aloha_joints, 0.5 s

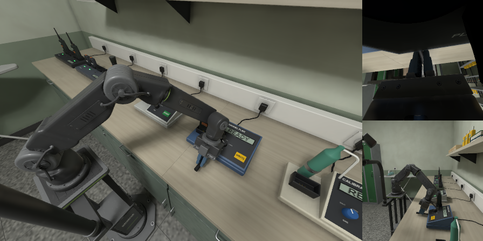R joints 34 52 76 -14 73 -27, 350 -343 30, -42 0 -91, 0 -100 0, 8. Camera 84 -449 530, 56 45 -70, 63 -78 0
[0.592, 0.911, 1.332, -0.246, 1.273, -0.471, 0.09]

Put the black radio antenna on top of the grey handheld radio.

[0.620, 0.642, 1.453, 0.023, 1.201, -0.774, 0.00]
